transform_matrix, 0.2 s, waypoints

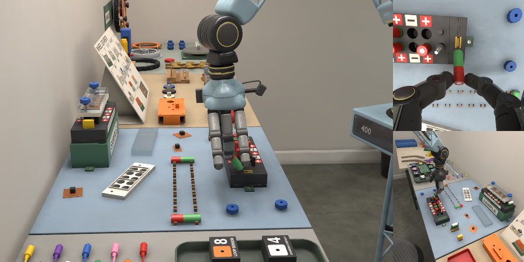R 542 -125 102, -6 8 -100, 35 94 5, 15, tips 0 -19 176, 30 117 164, 0 19 178, -30 116 164. Camera 1043 862 558, -37 -86 -35, -92 39 0
matrix: -0.936 0.348 -0.058 0.542 0.344 0.936 0.075 -0.125 0.080 0.051 -0.995 0.102; gripper: 0.015; thumb: 0.000 -0.019 0.176; index: 0.030 0.117 0.164; middle: 0.000 0.019 0.178; ring: -0.030 0.116 0.164

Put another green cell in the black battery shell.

matrix: -0.913 0.354 -0.200 0.538 0.333 0.934 0.133 -0.123 0.234 0.055 -0.971 0.127; gripper: 0.000; thumb: 0.000 -0.017 0.175; index: 0.030 0.116 0.164; middle: 0.000 0.015 0.177
